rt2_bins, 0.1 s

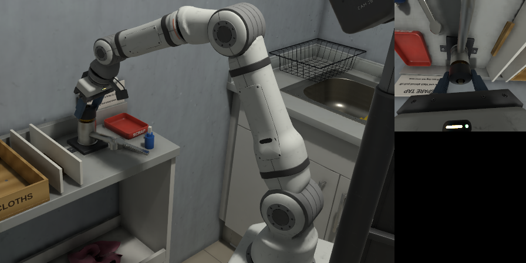R 684 -107 113, 43 -8 -90, 17 98 0, 51. Camera -69 909 724, 33 -82 -47, -91 -41 7

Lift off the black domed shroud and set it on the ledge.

0 128 128 131 128 128 128 161
